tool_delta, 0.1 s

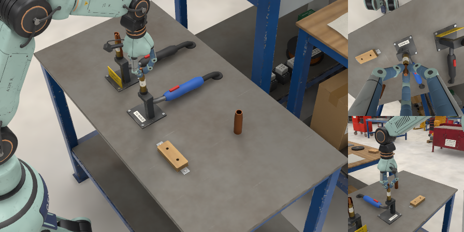R -155 1081 1204, 0 100 0, 29 0 96, 7, tips 0 -12 147, 9 6 147, -9 6 146. Base. Camera 2081, -4 73 68, 100 5 0

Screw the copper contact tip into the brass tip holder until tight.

R500500500499500554493t500512494i487490492m511492492 B500500500
